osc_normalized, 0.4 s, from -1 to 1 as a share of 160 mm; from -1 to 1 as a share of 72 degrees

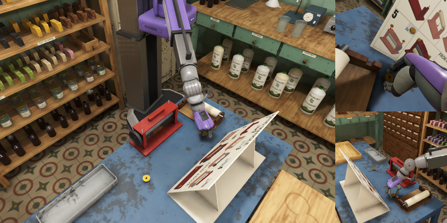R 552 -487 16, -3 2 -100, 90 -42 -4, 22, tips 16 27 122, 24 65 123, 7 64 123, -8 29 64, -17 31 56. Base. Camera 747 -1151 852, -36 60 -72, 85 53 2

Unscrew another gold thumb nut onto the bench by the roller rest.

[0.001, 0.004, 0.000, 0.000, 0.000, 0.000, 0.83, -0.005, -0.047, 0.018, 0.000, 0.020, 0.007, 0.002, 0.031, 0.013, 0.000, 0.000, 0.000, 0.000, 0.000, 0.000, 0.000, 0.000, 0.000]
